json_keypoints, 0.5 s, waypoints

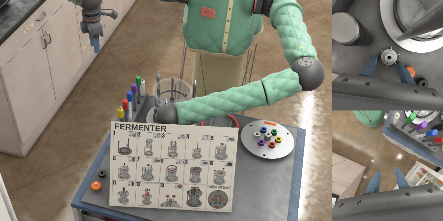R 555 -429 290, 0 0 -100, 78 63 0, 39. L 761 -86 26, -22 -10 -97, -42 91 0, 56. Base. Camera 1897 184 1304, -71 -17 -68, -25 97 2
{"right": {"points": [555.6, -428.9, 410.4, 532.5, -447.3, 290.4, 578.1, -410.4, 290.3]}, "left": {"points": [787.8, -73.5, 142.1, 745.4, -51.2, 25.7, 777.6, -120.1, 25.6]}, "base": [0.0, 0.0, 0.000]}

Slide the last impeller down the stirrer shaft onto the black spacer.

{"right": {"points": [555.9, -429.0, 410.2, 532.8, -447.3, 290.3, 578.3, -410.4, 290.2]}, "left": {"points": [787.3, -72.8, 142.1, 749.1, -59.4, 25.5, 773.6, -111.9, 25.9]}, "base": [0.0, 0.1, 0.000]}
